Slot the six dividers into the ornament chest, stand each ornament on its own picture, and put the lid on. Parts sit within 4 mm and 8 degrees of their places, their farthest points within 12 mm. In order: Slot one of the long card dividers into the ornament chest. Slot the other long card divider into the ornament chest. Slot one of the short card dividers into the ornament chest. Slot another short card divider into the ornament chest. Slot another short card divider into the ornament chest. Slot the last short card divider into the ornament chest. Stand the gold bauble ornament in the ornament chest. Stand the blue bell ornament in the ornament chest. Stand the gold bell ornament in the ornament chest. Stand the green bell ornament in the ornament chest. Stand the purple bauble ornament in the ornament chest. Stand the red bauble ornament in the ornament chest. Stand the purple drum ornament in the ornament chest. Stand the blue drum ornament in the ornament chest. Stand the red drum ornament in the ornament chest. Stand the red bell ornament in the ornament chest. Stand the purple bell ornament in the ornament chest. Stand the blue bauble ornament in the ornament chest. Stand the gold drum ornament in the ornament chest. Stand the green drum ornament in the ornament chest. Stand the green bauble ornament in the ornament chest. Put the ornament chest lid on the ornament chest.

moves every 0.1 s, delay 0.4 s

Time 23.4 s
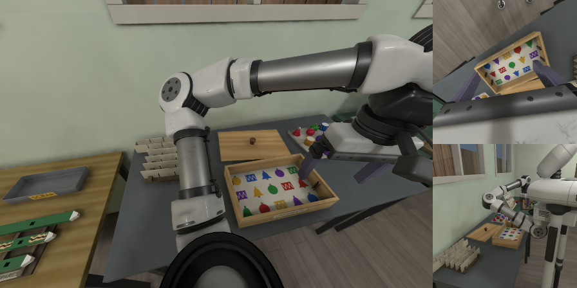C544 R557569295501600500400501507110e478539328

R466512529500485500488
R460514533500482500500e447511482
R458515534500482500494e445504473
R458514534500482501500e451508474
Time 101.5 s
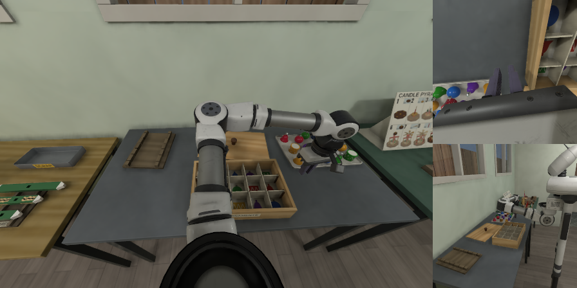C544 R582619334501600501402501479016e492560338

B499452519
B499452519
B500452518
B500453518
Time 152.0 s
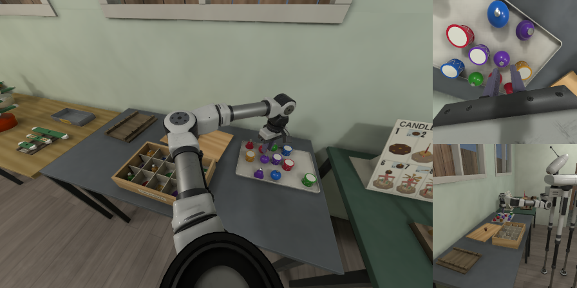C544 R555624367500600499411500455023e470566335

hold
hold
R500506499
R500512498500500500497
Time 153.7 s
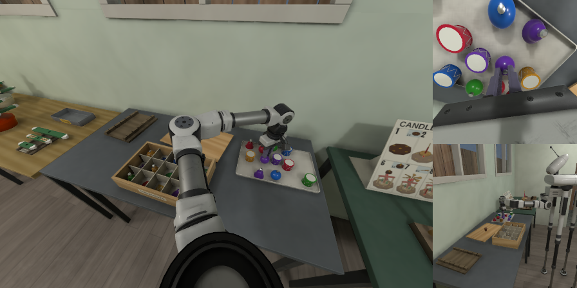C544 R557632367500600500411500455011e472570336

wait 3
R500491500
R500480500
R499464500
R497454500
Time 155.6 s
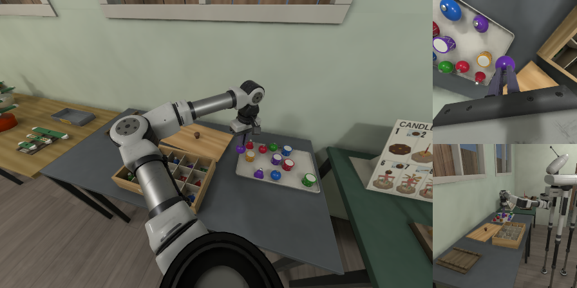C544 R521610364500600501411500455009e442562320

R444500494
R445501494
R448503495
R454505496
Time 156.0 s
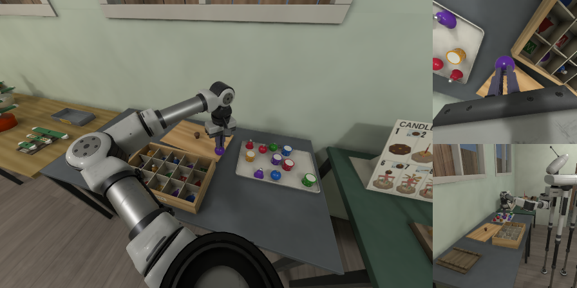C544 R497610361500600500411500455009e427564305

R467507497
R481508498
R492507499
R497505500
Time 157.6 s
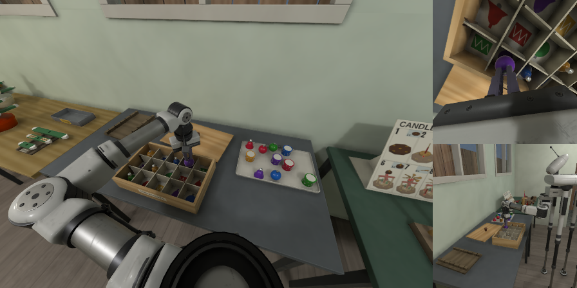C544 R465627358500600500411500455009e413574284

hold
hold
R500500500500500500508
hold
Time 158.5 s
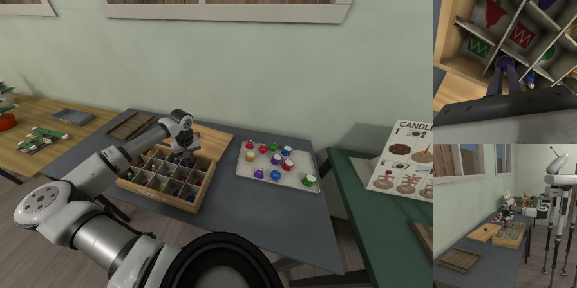C544 R465631358500600500411500455017e413577284

R500482500
R506479502
R515478505
R528483509
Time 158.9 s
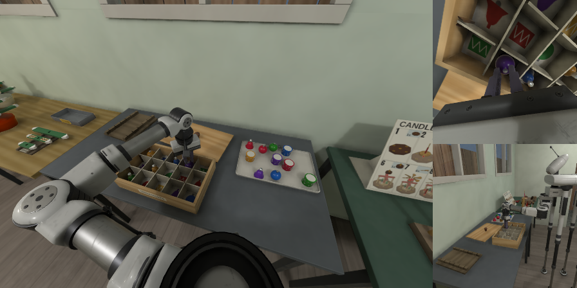C544 R465629358500600500411500455017e413576284

R541491513
R549498515
R552501516
R552501515500500500503
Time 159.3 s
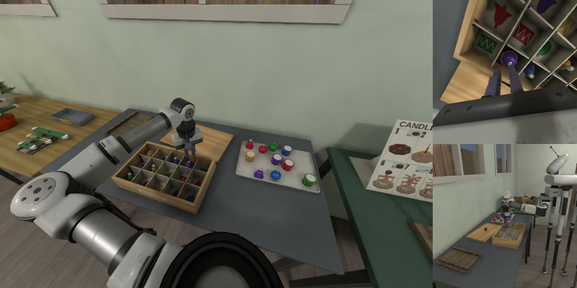C544 R469621359500600500411500455017e414572286

R552500515
R553500516e533502537
R553500516
R552500516
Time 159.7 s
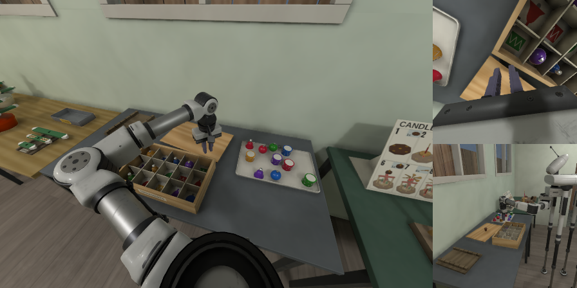C544 R489620365500600500411500455017e423569301

R552500516501500500500
R552500515
R552500515
R552500516501500500503
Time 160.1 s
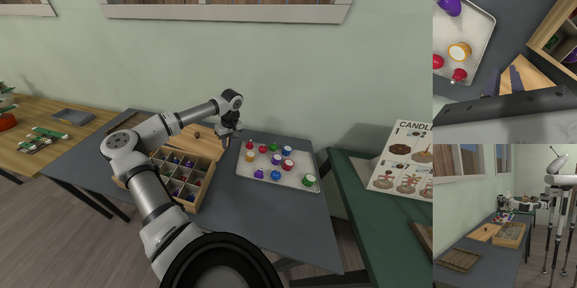C544 R511620371500600499411499455020e437569317

R552501516
R550504515
R545510513
R533513510
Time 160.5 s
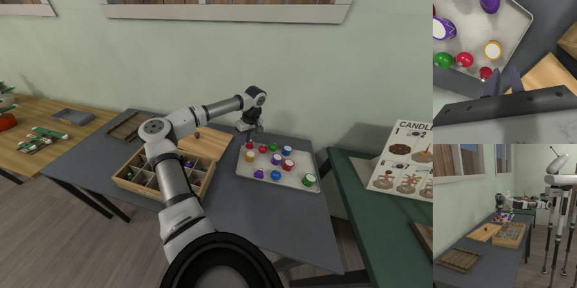C544 R533620378500600500411499455020e455568329

R519513506
R507511502
R502508500
R500504500
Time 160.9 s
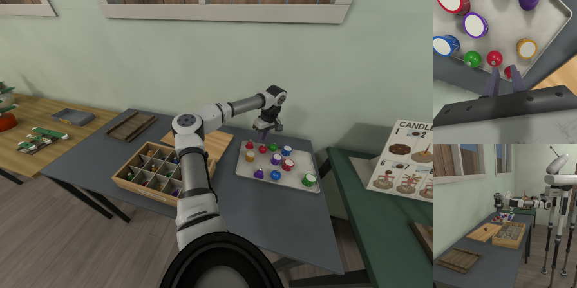C544 R553622384500600500411499455023e475569337

hold
hold
hold
R503506500
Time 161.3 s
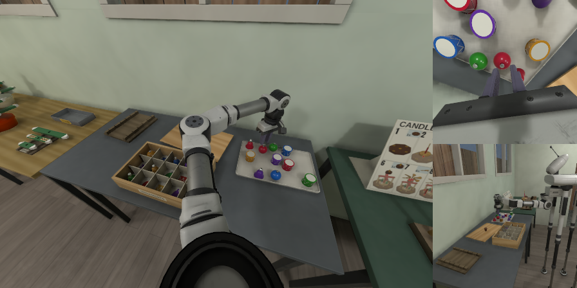C544 R557626385500600500411500455023e479571338

R506511500500500500497
R505513500
R502511500
R500508500500500500497
R500505500
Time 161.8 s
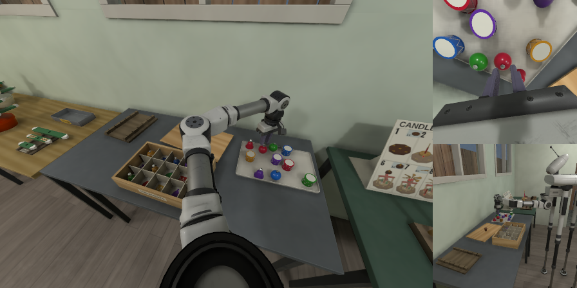C544 R557628385500600500411500455023e480572338

hold
hold
R500499500500500500497
hold
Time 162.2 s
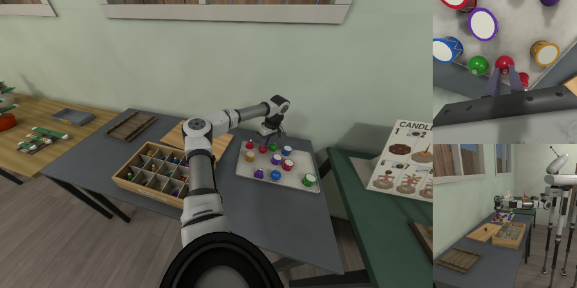C544 R558632385500600500411500455018e481574338

R500500500500500500497
hold
R500500500500500500497
hold
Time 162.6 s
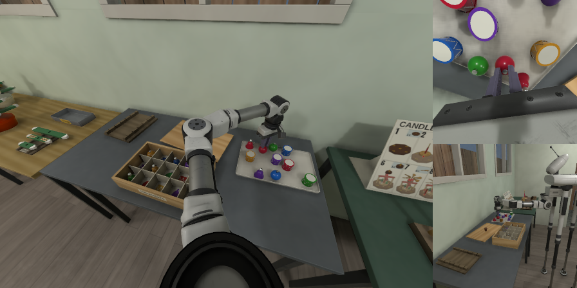C544 R558632385500600500411500455015e481574338

hold
hold
R500490500
R500479500
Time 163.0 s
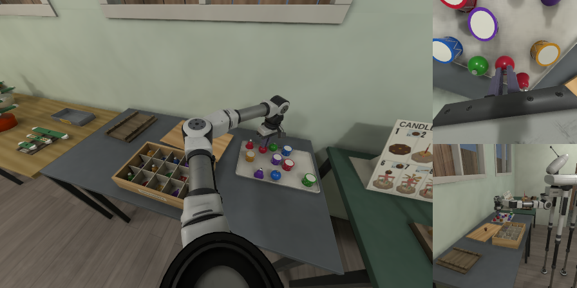C544 R558632385500600500411500455010e481574338

R499463500
R495453499
R481456493
R464469487
R451485483
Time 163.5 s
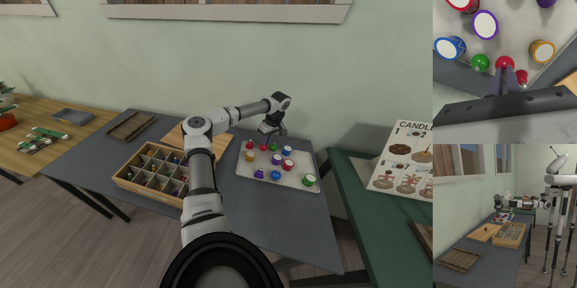C544 R558627385500600500411500455010e481572338

R447495481
R446500480499500500500
R445501480e449506475
R445501480
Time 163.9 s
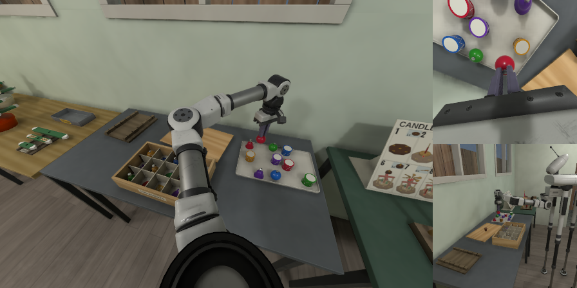C544 R548611381500600501411500455010e474563336

R445500480
R445500480499500500500
R445500480
R445500480
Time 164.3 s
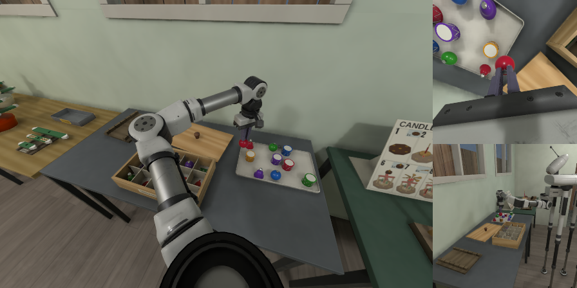C544 R525610373500600501411500455010e452563327

R445500480
R445500480e467497455
R445500480e471490452
R446500480e475494453
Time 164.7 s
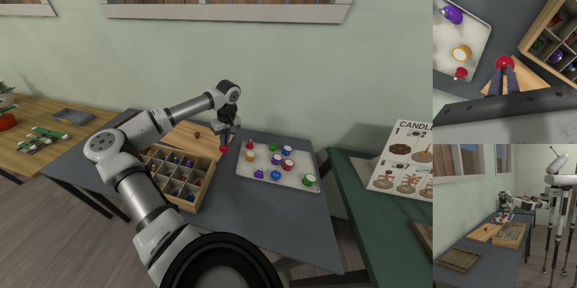C544 R502610365500600500411500455010e433565312

R446500480499500500500e478501454
R445500480
R445500480
R446500480
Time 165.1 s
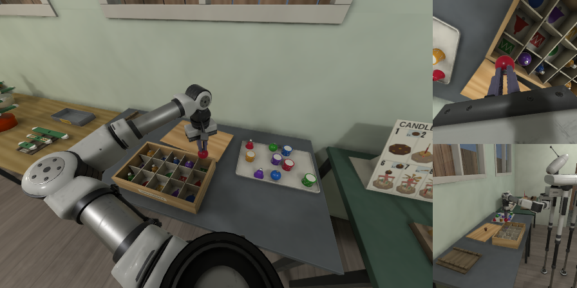C544 R479610356500600501411500455010e419564293

R446500480e492491455
R445500480e495488457
R446500480e496497461
R448502481e497505467
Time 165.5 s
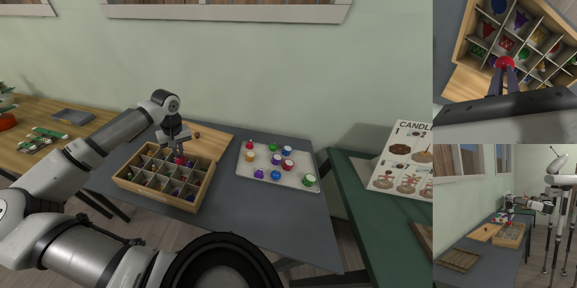C544 R453610347500600500411500455010e409566269

R453505483e498507472
R466507488e499506481
R480508493e499506489
R491507497e500502497
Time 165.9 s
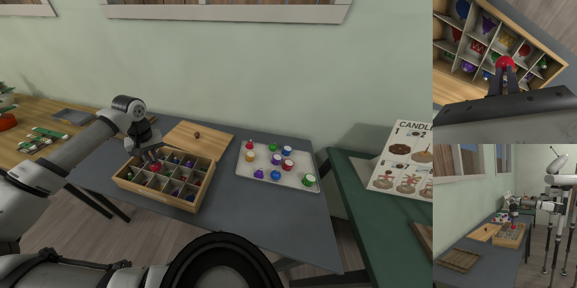C544 R433610340500600500411500455010e408564256

R497505499
R500503500500500500500
hold
hold
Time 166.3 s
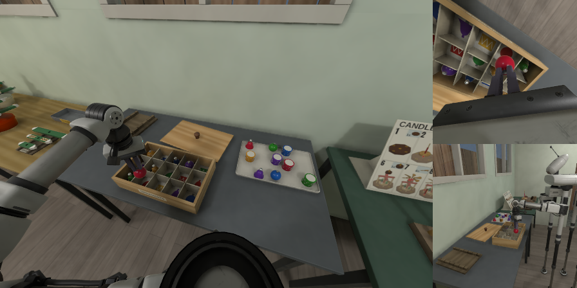C544 R420613335500600500411500455010e407567247

hold
R499509501
R499519501
R499529501
R500533501
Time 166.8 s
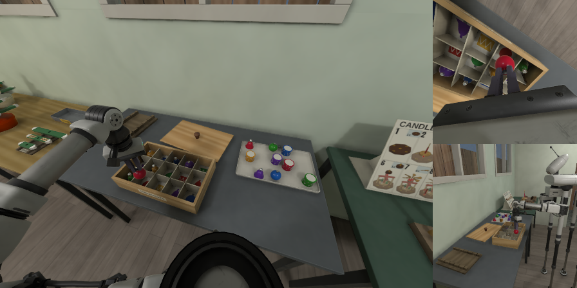C544 R420614335500600500411500455010e407567247

R500529500
R500520500
R499511500
R500506500
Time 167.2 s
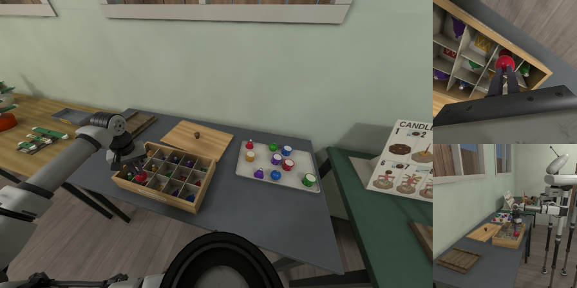C544 R420621336500600500411500455010e407571247

hold
hold
hold
R500500500500500500508
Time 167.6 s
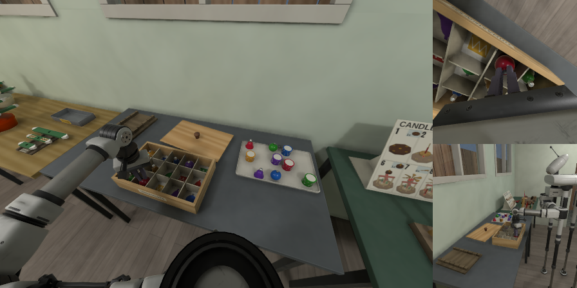C544 R420630336500600500411500455010e406575246

hold
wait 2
R500497500
R500493500
R500487500
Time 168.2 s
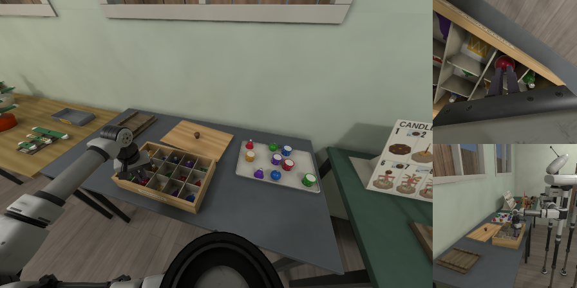C544 R420631336500600500411500455018e406575246

R500482500
R505479501
R515478503
R528483506500500500504
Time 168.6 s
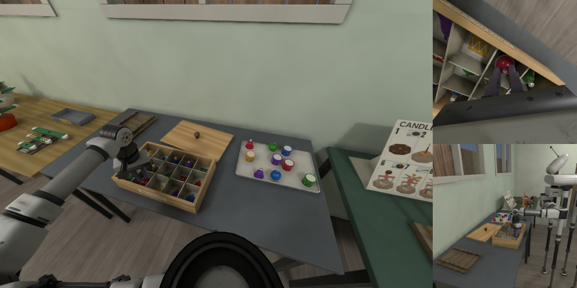C544 R420630336500600500411500455018e406575246

R543491510
R551498512500500500507
R554500512
R554500512500500500510
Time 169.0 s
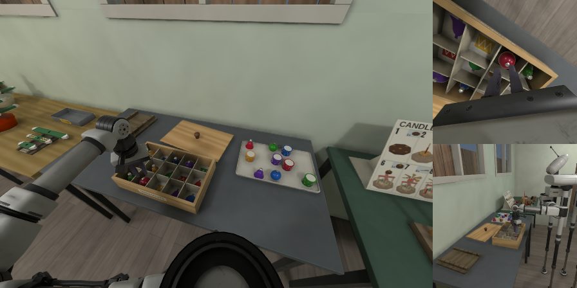C544 R422622336500600500411500455018e407570248

R554500512
R554500512500500499513
R554500512
R554500512500500500503
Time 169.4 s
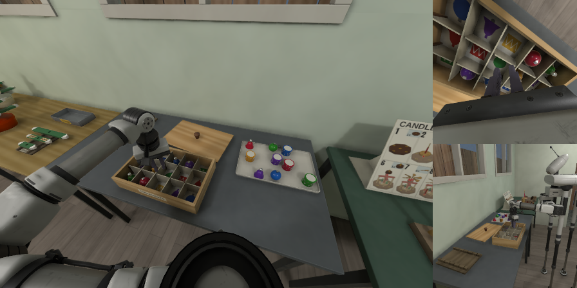C544 R442619340500600500411500455018e407568257

R554500512
R554500512
R554500511
R554500512501500499505
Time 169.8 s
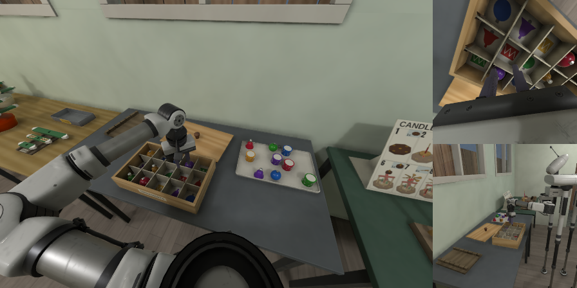C544 R465619345500600500411500455031e410566274

R554500512
R554500512500500500503
R554500512
R554500512500500500503
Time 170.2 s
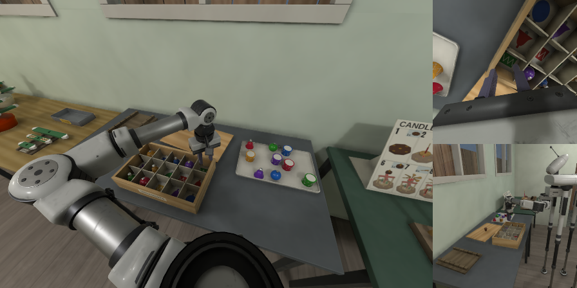C544 R491619351499600500411499455039e421563297

R553500511
R553500511501500499503
R554500512
R554500512501500500503
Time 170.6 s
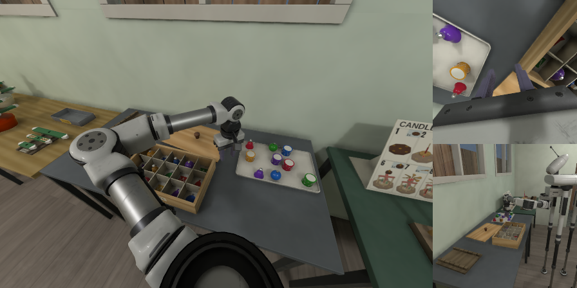C544 R513619356499600499411499455045e436561315

R554500512
R554500512500500500504
R553501512
R551504511
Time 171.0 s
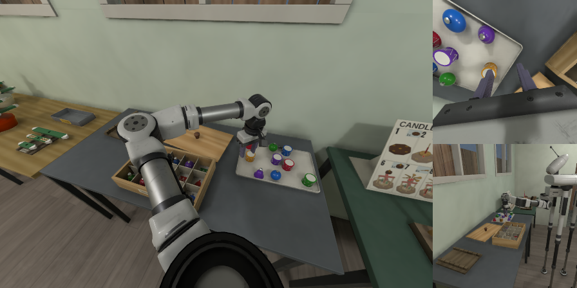C544 R536619360500600500411500454051e455561328

R547510510
R535514507
R519514504
R507511502
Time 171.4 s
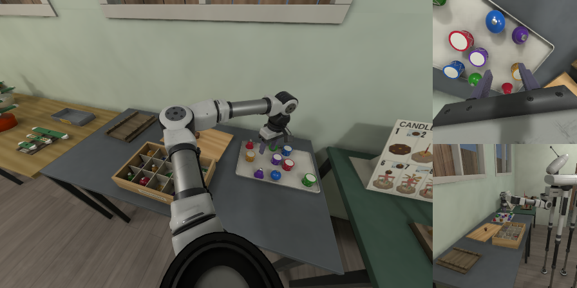C544 R556619365499600499411499454055e471561334

R502507501
R501504500
hold
hold
